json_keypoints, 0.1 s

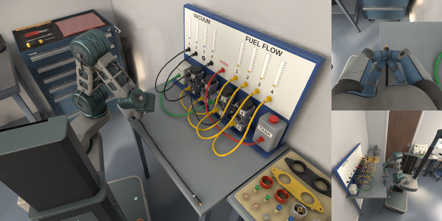R 216 -278 64, 68 22 -70, -25 -83 -50, 5, tips 0 -9 158, 10 0 159, 0 15 157, -15 0 156. Base. Camera -591 -282 800, 70 -14 -70, -26 -96 -7
{"arm": {"points": [133.9, -304.5, 147.8, 218.6, -267.4, 70.4, 212.4, -288.4, 57.6], "thumb": [0.0, -9.5, 158.1], "index": [10.0, 0.0, 159.2], "middle": [0.0, 14.9, 156.5], "ring": [-15.0, 0.0, 156.3]}, "base": [0.0, 0.0, 0.000]}

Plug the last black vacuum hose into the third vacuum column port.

{"arm": {"points": [129.4, -319.3, 198.1, 213.5, -287.9, 117.8, 207.6, -304.1, 107.8], "thumb": [0.0, -8.5, 157.1], "index": [6.0, 0.0, 157.2], "middle": [0.0, 16.9, 157.5], "ring": [-13.0, 0.0, 157.3]}}
